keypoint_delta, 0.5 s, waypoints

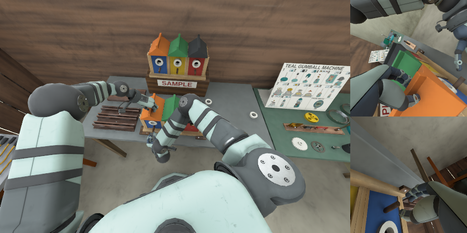R -135 680 293, -13 13 98, -65 74 -18, 30, tips 9 29 104, 18 72 106, 3 71 105, -9 34 55. L -137 540 383, 3 98 19, -100 1 9, 17, tips 12 -25 104, 19 -56 105, 6 -54 104, -8 -34 52. Base. Camera 1518, 0 85 53, 100 0 0

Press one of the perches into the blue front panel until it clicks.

R481505504547470492553466515t500500500i500500500m500500500r500500500 L499509499513501497483502500t501495499i501503500m500500501r500500501 B500500500
